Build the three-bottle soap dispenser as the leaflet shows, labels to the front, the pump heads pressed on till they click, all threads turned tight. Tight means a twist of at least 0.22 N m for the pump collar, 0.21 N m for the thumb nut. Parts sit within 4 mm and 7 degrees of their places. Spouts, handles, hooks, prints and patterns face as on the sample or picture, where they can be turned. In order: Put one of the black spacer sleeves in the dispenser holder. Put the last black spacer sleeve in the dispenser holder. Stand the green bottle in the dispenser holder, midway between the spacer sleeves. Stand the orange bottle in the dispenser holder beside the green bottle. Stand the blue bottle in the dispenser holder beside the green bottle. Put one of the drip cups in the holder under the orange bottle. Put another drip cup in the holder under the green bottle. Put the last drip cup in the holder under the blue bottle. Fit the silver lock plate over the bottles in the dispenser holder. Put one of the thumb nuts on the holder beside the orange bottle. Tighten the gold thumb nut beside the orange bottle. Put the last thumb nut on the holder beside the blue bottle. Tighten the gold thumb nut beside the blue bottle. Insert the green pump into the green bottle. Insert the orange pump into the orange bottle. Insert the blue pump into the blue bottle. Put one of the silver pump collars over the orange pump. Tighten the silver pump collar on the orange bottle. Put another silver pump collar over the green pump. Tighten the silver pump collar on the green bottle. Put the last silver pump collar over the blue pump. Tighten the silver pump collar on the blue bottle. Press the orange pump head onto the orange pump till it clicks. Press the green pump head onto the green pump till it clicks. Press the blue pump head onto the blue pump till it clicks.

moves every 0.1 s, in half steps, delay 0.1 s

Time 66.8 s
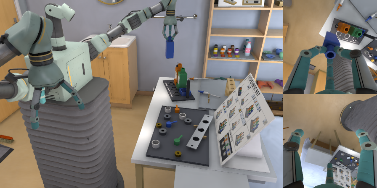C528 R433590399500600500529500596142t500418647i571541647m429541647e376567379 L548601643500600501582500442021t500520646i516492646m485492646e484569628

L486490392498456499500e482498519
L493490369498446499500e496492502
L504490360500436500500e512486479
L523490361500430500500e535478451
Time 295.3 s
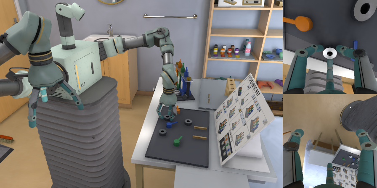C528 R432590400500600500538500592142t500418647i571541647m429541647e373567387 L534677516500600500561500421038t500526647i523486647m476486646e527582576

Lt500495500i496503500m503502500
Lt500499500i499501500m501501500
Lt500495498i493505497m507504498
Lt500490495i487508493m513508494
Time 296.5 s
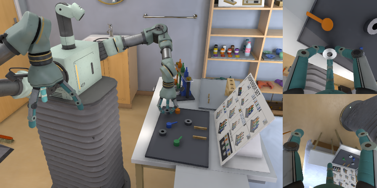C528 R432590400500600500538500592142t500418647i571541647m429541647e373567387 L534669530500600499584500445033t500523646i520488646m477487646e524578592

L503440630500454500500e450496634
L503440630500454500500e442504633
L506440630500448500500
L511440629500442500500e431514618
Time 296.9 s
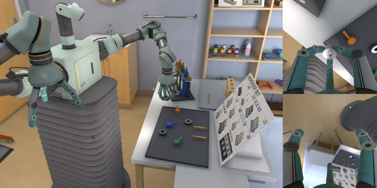C528 R432590401500600500538500592142t500418647i571541647m429541647e373567387 L535660551500600499596499471033t500523646i520488646m477487646e514578616

L516440629502436501500e430518605
L522440627502436501500
L525440626502434501500
L533440622500436500500
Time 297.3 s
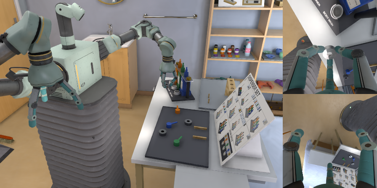C528 R432590401500600500538500592142t500418647i571541647m429541647e373567387 L538650573500600499600500508033t500523646i520488646m477487646e501581633

L539440621500436500500
L544440620502436501500
L550440619502436501500
L555440616502438501500
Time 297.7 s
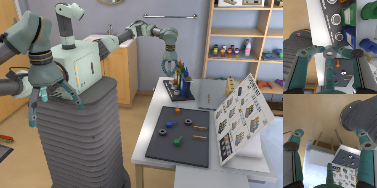C528 R432590401500600500538500592142t500418647i571541647m429541647e373567387 L545640593500600499590500544033t500523646i520488646m477487646e493584641

L559440614500444500500
L562442613500448500500
L564446613500448500500
L566452611503442500500
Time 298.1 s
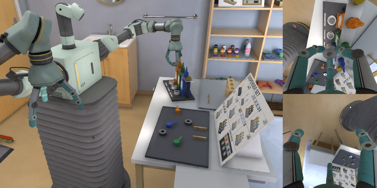C528 R432590401500600500538500592142t500418647i571541647m429541647e373567387 L556631612500600498571502571033t500523646i520488646m477487646e492582642

L562464606502432501500
L550480588503430500500
L531498557502438501500
L515506528501458498500
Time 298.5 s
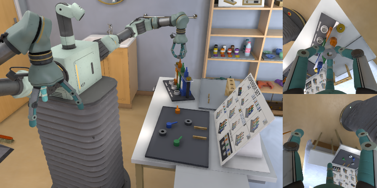C528 R432590401500600500538500592142t500418647i571541647m429541647e373567387 L565627628500600498539502592033t500523646i520488646m477487646e496579638

L503506510501478498500
hold
hold
Li486509494m517508492
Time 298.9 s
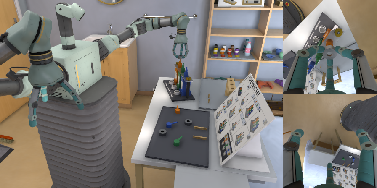C528 R432590401500600500538500592142t500418647i571541647m429541647e373567387 L566628629501600499530501595033t500523646i520488646m477487646e496580638

hold
hold
hold
L497496498
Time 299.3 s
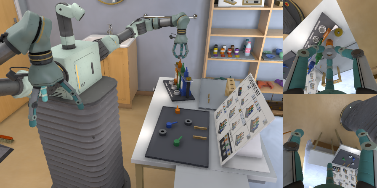C528 R432590401500600500538500592142t500418647i571541647m429541647e373567387 L566628629501600499530501595033t500523646i521488646m478487646e496580638

L495496497
hold
hold
Lm515509493
L497496500
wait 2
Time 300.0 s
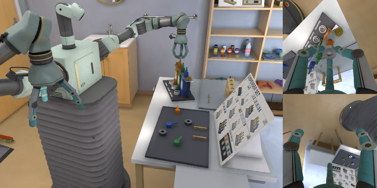C528 R432590401500600500538500592142t500418647i571541647m429541647e373567387 L565628629501600499530501595033t500523646i521488646m478487646e496580638

L497502500
L498506499
L498510499500498500500
L498510499
L498512499
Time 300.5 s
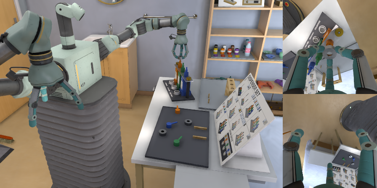C528 R432590401500600500538500592142t500418647i571541647m429541647e373567387 L566629629501600499530501595033t500523646i521488646m478487646e496581638

L497512498
L497512498i484508493m515510493
L497512500
L497512500
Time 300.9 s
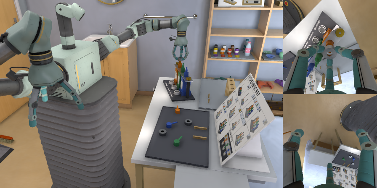C528 R432590401500600500538500592142t500418647i571541647m429541647e373567387 L566632629501600499529501596033t500523646i521488646m478487646e496582639

L497512500
L497512500
L497510500
L497510500
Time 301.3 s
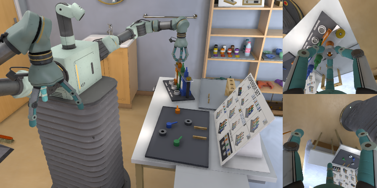C528 R432590401500600500538500592142t500418647i571541647m429541647e373567387 L566635629501600499529501596033t500523646i520487646m477488646e496583639

L498510499i486509493m517508492
L498512499
L498512499
L496512499
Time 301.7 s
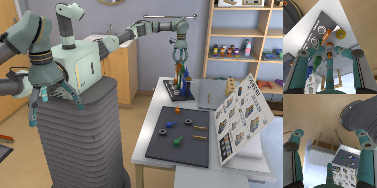C528 R432590401500600500538500592142t500418647i571541647m429541647e373567387 L566637629501600499529501596033t500523646i521488646m478487646e496584639

L496512499
L497512500
L497508500
hold
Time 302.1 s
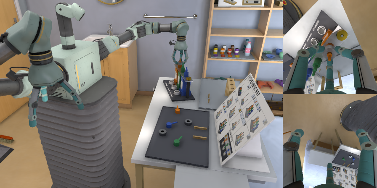C528 R432590401500600500538500592142t500418647i571541647m429541647e373567387 L566639629501600499529501596032t500523646i521488646m478487646e495585639

L497496500
hold
hold
hold
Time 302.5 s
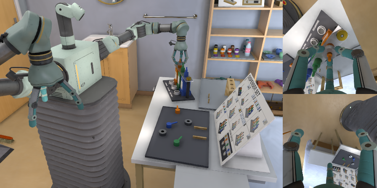C528 R432590401500600500538500592142t500418647i571541647m429541647e373567387 L566639629501600499529501596032t500523646i521488646m478487646e495585639

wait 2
L497498500500542500500
L500498500501584498500
L500498500501620498500
L500498500501630498500
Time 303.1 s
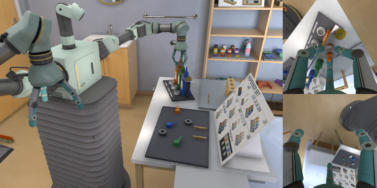C528 R432590401500600500538500592142t500418647i571541647m429541647e373567387 L566639629500600499554501584032t500523646i521487646m478487646e496585639

L500498500501632498500
L500498500501632498500
L498498499501630498500
L498498499501630498500
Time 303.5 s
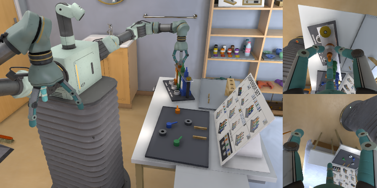C528 R432590401500600500538500592142t500418647i571541647m429541647e373567387 L566639629500600499597500524032t500523646i521487646m478487646e496584639

L500498497501632498500
L500498497500632500500e506504495
L500498497500632500500
L497498498500632500500
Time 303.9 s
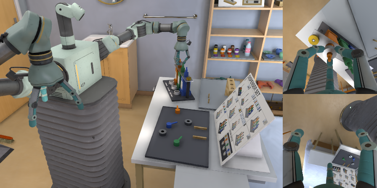C528 R432590401500600500538500592142t500418647i571541647m429541647e373567387 L566640628500600499587500450032t500523646i521487646m478487646e496584638

L497498498500632497500
L497498498500632497500
L497498498500632497500
L497498498501632498500
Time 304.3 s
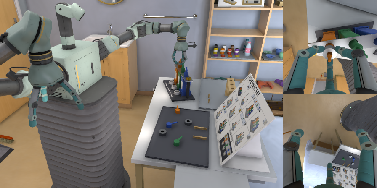C528 R432590401500600500538500592142t500418647i571541647m429541647e373567387 L566640628501600499528499404032t500523646i521487646m478487646e496584639

L497498498500632500500
L497498498500632500500
L497498498500632500500
L496498499501626498500t500492497i489507495m512506495
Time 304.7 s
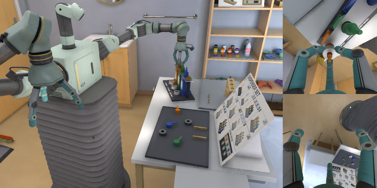C528 R432590401500600500538500592142t500418647i571541647m429541647e373567387 L566640628500600499454499411032t500523646i520487646m478487646e496583639

L496498499501596498500t500497499i496503499m504502499
L497498500500562500500t500501500i501500500m500499500
L497498500500530500500t500502500i502499500m499499500
Lt500503500i503499500m498498500
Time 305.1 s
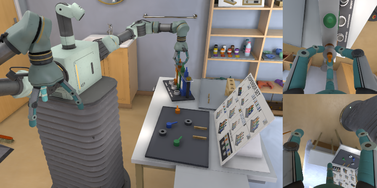C528 R432590401500600500538500592142t500418647i571541647m429541647e373567387 L566640628500600500415500447035t500525646i521486646m476487646e496583639

hold
hold
hold
Lt500502500i502499500m501500500
L497496500500492500500m500501500
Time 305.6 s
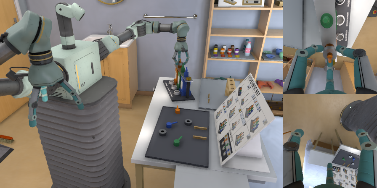C528 R432590401500600500538500592142t500418647i571541647m429541647e373567387 L566640628500600500414500449041t500527646i524486646m474485646e496583639

L499496502500476500500t500502500m500500501
L498496503502446501500
L499498502502408501500
L497498500500378500500
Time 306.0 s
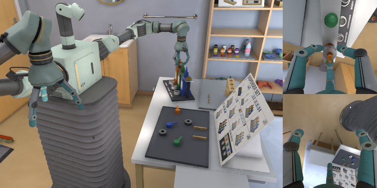C528 R432590401500600500538500592142t500418647i571541647m429541647e373567387 L566640628500600500430500429043t500529646i525485646m474485647e496583639

L497498500500362500500
L497496500500358500500
L497496500500356500500
L497496500500356500500
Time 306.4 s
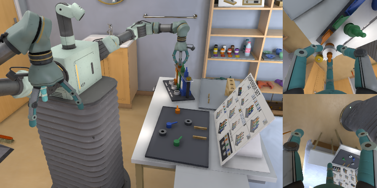C528 R432590401500600500538500592142t500418647i571541647m429541647e373567387 L566640628500600500503500400043t500529646i525485646m474485647e496585639

L496498499500354500500
L497498500500356500500
L498498499500356500500
L497496500500356500500
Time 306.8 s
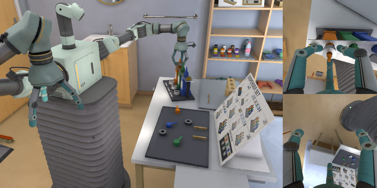C528 R432590401500600500538500592142t500418647i571541647m429541647e373567387 L566640628500600500576500435043t500529646i525485646m474485647e496586639

L497496500500354500500
L497496500500354500500
L497498500502356501500
L498498499500356500500
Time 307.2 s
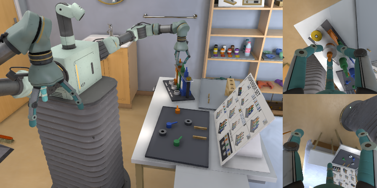C528 R432590401500600500538500592142t500418647i571541647m429541647e373567387 L566640628500600500599500514043t500529646i525485646m474485647e496588639

L498498499502356501500e503500495
L498496499500356500500
L496496499500356500500
L497496500500354500500
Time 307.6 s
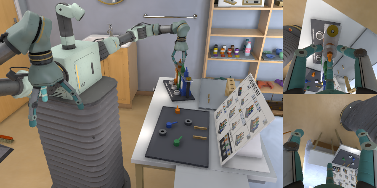C528 R432590401500600500538500592142t500418647i571541647m429541647e373567387 L566640628500600500557500582043t500529646i525485646m474485647e497588639

L497498500500354500500
L498496499500354500500
L498498499500356500500
L497496500500356500500
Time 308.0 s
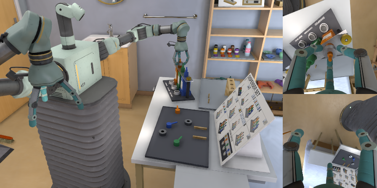C528 R432590401500600500538500592142t500418647i571541647m429541647e373567387 L566640628500600500476500597043t500529646i525485646m474485647e497590639

L497498500500356500500
L497496500500356500500
L498496499500356500500
L497496498500372500500t500496500i496503500m505503499e505500496
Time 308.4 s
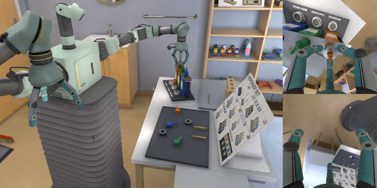C528 R432590401500600500538500592142t500418647i571541647m429541647e373567387 L566640628500600500412500547043t500529646i525485646m474485647e497591639

L497498500500402500500
hold
L497498500500492500500i496503500m499500500
L498496499500542500500t500501500i499500500m500501500
